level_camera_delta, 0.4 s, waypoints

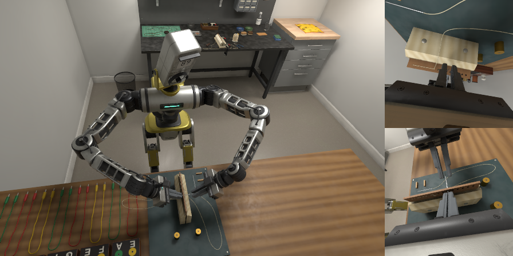R -3 851 413, 75 64 14, 18 0 -98, 1. L 68 851 426, -75 64 -14, 18 0 -98, 11. Base. Camera 1808, 5 72 69, 100 -7 0

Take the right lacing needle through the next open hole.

R500500500500500500499 L482498497511500445500 B500500500
